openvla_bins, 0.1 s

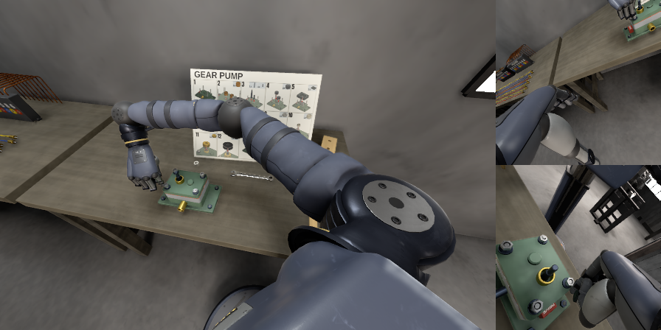R -280 63 558, 0 67 74, 33 70 -64, 0, tips 21 43 80, 18 43 123, 6 43 74, -10 40 66, -22 38 59. L -530 281 184, 0 67 74, 21 73 -65, 96, tips 15 12 123, 21 -106 124, 4 -106 125, -13 -107 122, -28 -104 102. Base. Head -42 48. Camera 1418, 0 -67 -74

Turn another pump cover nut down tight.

133 129 128 128 128 128 0 128 128 128 128 128 128 128 128 128 128 128 128 128 128 128 128 128 128 128 128 128 255 128 128 128 128 128 128 128 128 128 128 128 128 128 128 128 128 128 128 128 128
